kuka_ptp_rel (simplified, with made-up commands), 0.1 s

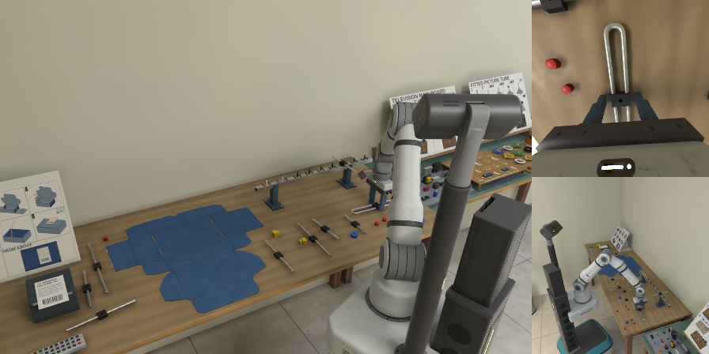R joints 54 34 104 1 42 -121, 374 -427 17, 0 1 -100, 92 -39 0, 52. Torso joints 386. Base. Camera -331 1009 1003, 58 -65 -49, -73 -68 2

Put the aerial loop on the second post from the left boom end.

PTP_REL {A1 0.00, A2 -0.01, A3 -0.03, A4 0.00, A5 0.06, A6 -0.01}
GRIP(21.9)
